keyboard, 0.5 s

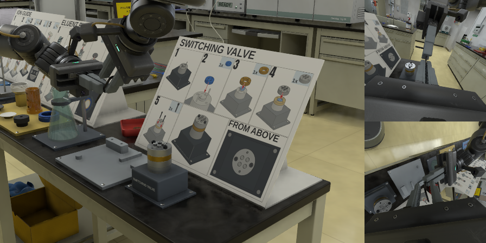R -141 202 856, -45 70 54, -45 -71 55, 24. L -162 222 880, 63 9 -77, -77 0 -64, 3. Base. Camera 423, 0 32 95, 100 0 0

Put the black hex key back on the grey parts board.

R> d41 r41 s68 z42 L> d12 f30 w14 i9 q1 j8 x3
